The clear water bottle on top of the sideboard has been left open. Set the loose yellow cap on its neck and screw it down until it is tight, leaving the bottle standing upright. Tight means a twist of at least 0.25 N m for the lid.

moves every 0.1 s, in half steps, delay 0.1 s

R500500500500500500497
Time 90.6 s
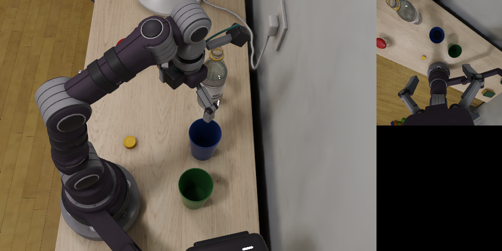C564 R503640338500600500570500429092e463609317

R502504509
R506510520503500497491
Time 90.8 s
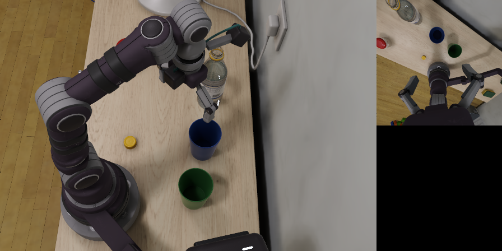C564 R503640338500600500570500429088e463609317

R511522541506498493500
R517534561510496492489
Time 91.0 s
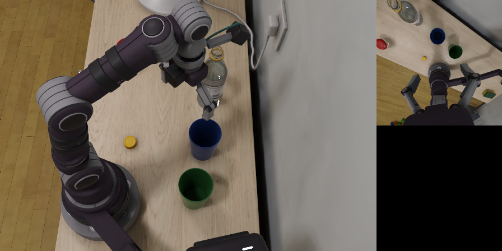C564 R503641341502600501570500429083e463609317

R523546581513496489500
R528552596515496487488
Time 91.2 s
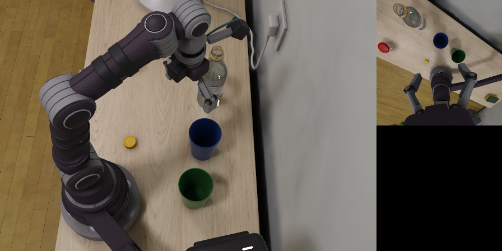C564 R506646349505600505571500430074e465609319

R530556603516496485500
R531558607516494485490
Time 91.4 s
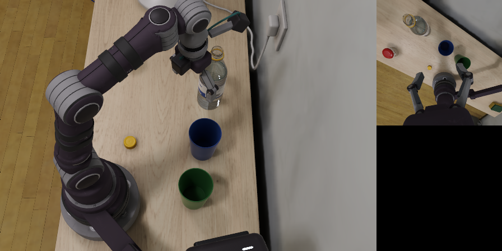C564 R508649355508599508572500430068e467610321

R530554603516494485500
R526550596516494485495
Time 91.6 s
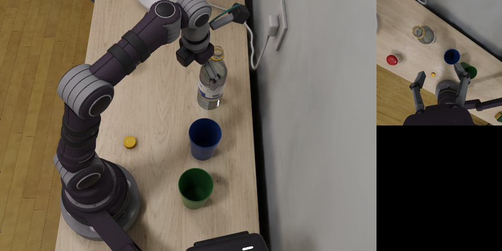C564 R510654364512599512573500432062e471611325

R521540579513496489500
R516530557510498490500
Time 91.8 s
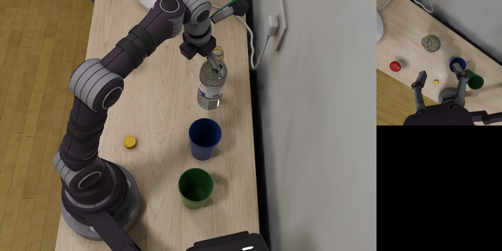C564 R512658371515597516574500433060e473613328

R511518535
R506510518505500497500
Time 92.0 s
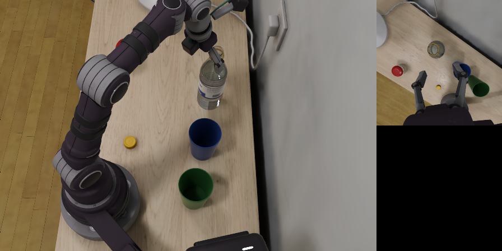C564 R513660375517597519574500433060e474614330

hold
R502500502
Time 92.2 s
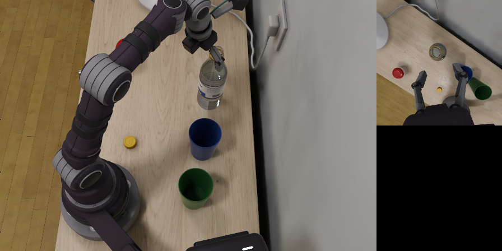C564 R513661375517597519574500433060e474614330

hold
hold
hold
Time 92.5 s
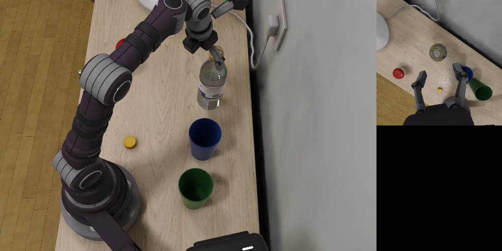C564 R513660375517597520574500433060e474614330

R506508508500500500497
R515516516500500500492
R523524526
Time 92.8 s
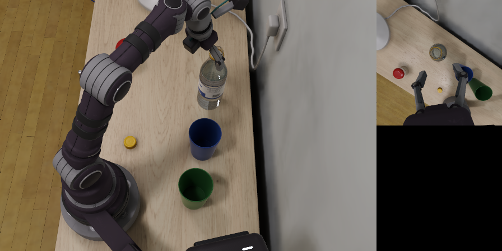C564 R514661376517597520574500433059e475615331

R528528531500500500494
R526526530
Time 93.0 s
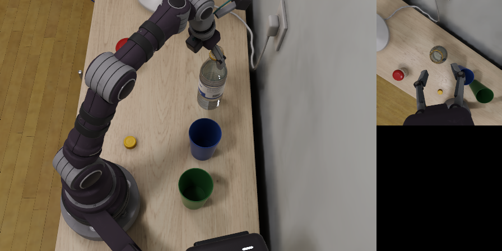C564 R516663378517597519574500433051e477617334

R521522525
R513512515
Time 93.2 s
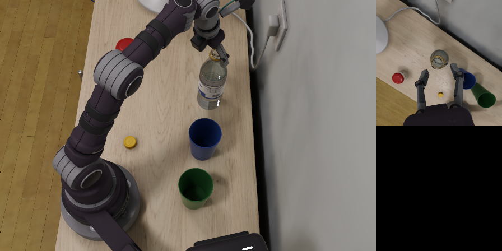C564 R518666381517597519574500433050e479620336

R506506508
hold
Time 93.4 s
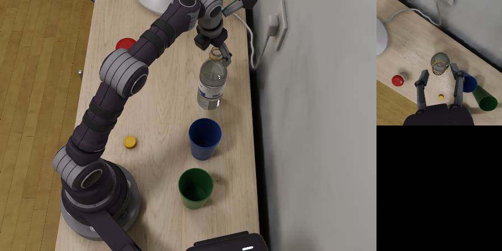C564 R519666382517597519574500433050e480620337

R500500500500500498471
R500500500
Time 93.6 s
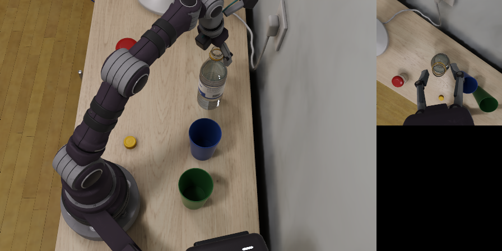C564 R519667382517597520574500433050e480620337

hold
hold
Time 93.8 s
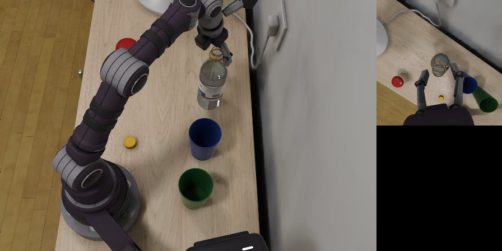C564 R519666382518596520574500433041e479620337

hold
hold
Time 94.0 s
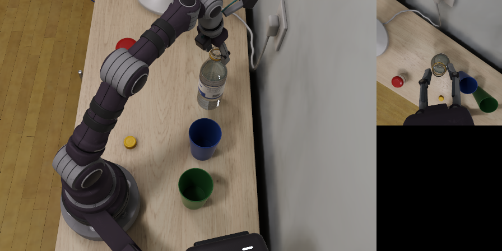C564 R519666382518596520574500433028e479620337

hold
hold
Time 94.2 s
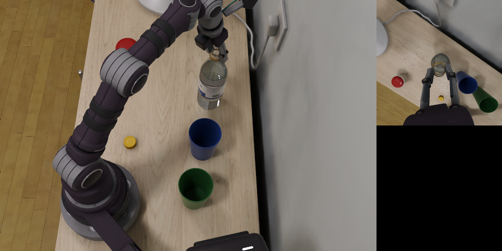C564 R519666382518596520574500433026e479620337

hold
R500500500500500502493
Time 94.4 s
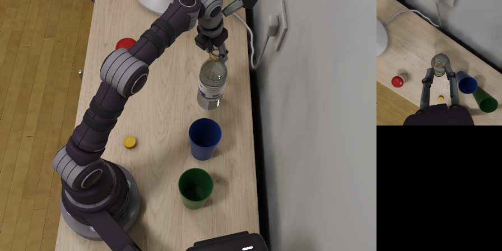C564 R519666382518596520574500433026e479620337

R500500500500500502504
hold
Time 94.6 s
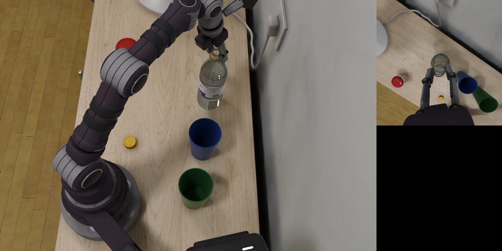C564 R519666382518597519574500433026e480620337

hold
hold
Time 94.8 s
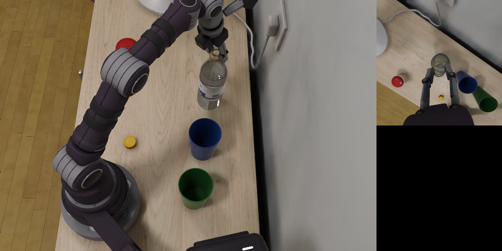C564 R519666382518597519574500433026e480621337

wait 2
R497492495
R490486492
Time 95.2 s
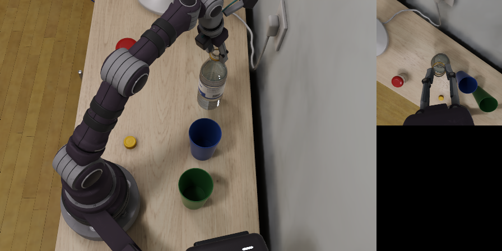C564 R519666382517597519574500433026e480620337

R476484480
R464488469
